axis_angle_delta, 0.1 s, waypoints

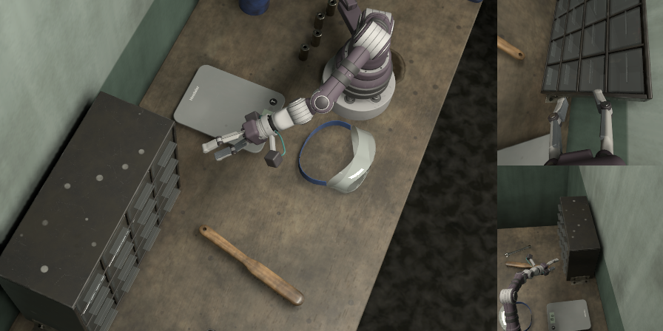R 407 136 210, 87 -11 -48, 48 -5 87, 42. Camera 675 831 1676, -19 -39 -90, -93 37 4

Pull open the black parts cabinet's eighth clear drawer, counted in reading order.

position: 1.4 0.7 -1.0; rotation: -0.20 -0.95 -0.24 21.7
